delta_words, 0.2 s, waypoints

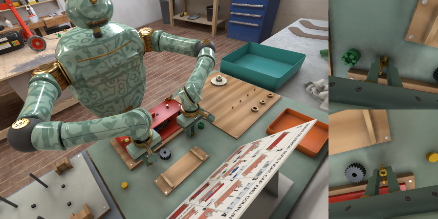R -123 554 345, 0 100 0, -77 0 -64, 17. L 46 578 482, 0 100 0, -77 0 -63, 17. Base. Camera 585, -8 66 74, 99 12 0

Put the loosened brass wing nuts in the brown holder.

R down 18 tipaway 0 close 17 L down 1 away 1 close 17 B500500500
